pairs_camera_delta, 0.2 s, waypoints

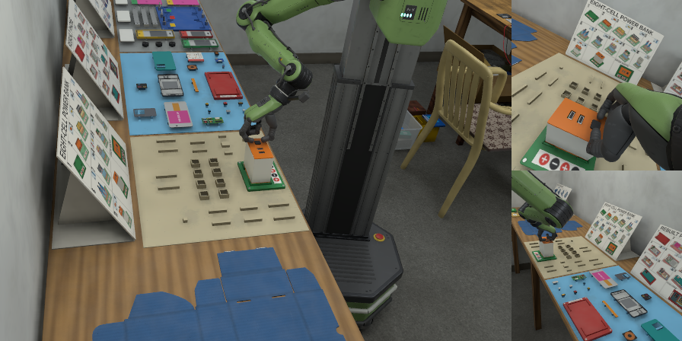R 4 -78 1508, -7 89 44, -97 5 -24, 10, tips 17 30 106, 17 64 108, 7 44 69, -10 40 61. Base. Camera 922, 10 -80 -59

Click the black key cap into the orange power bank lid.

position x=+1 y=-6 z=-4 rotation rx=-0.2 ry=-0.3 rz=+0.4 grip=+1 thumb thumb_x=+0 thumb_y=-2 thumb_z=+0 index index_x=+0 index_y=+2 index_z=-1 middle middle_x=+0 middle_y=+0 middle_z=+4 ring ring_x=+0 ring_y=+0 ring_z=+4 | base forward=+0 left=+0 turn_left=+0.0
